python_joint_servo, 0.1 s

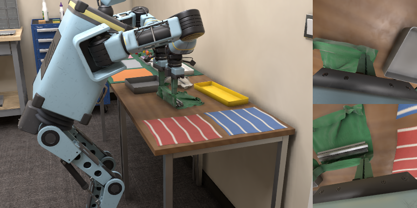R joints 139 24 -119 117 -81 62 -99, 413 -84 865, -1 3 -100, 8 -100 -3, 2. L joints 130 26 -109 119 -88 71 -84, 401 69 863, 0 -3 -100, -8 100 -3, 2. Torso joints 379. Base. Camera -146 -1612 1381, 28 90 -34, 95 -30 -1
right.servo_j([2.432, 0.421, -2.083, 2.048, -1.412, 1.085, -1.723])
right.gripper.move(0.002)
left.servo_j([2.276, 0.446, -1.908, 2.076, -1.536, 1.234, -1.463])
left.gripper.move(0.002)
torso.move(0.379)
base.move(0.000, 0.000, 0.000)

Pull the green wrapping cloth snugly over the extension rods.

right.servo_j([2.408, 0.403, -2.075, 1.942, -1.385, 1.101, -1.810])
left.servo_j([2.267, 0.447, -1.906, 1.985, -1.516, 1.240, -1.556])
left.gripper.move(0.003)
torso.move(0.378)
